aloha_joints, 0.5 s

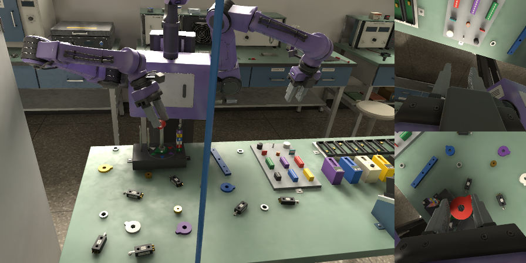R joints 128 46 81 129 94 70 -2, 375 -14 216, 21 45 -87, 91 -42 1, 43. L joints 163 -18 -62 113 44 -104 -18, 246 466 266, -28 -8 -96, 26 -97 1, 36. Torso joints 621. Base. Camera 1261 72 698, -86 4 -51, 1 100 5
[2.841, -0.312, -1.088, 1.981, 0.765, -1.824, -0.310, 0.38, 2.237, 0.796, 1.409, 2.243, 1.636, 1.228, -0.034, 0.45, 0.621, 0.000, 0.000, 0.000]

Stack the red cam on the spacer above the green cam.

[2.818, -0.317, -0.818, 2.269, 0.778, -1.754, 0.051, 0.38, 2.036, 0.736, 1.490, 2.035, 1.933, 1.513, -1.320, 0.35, 0.621, 0.000, 0.000, 0.000]
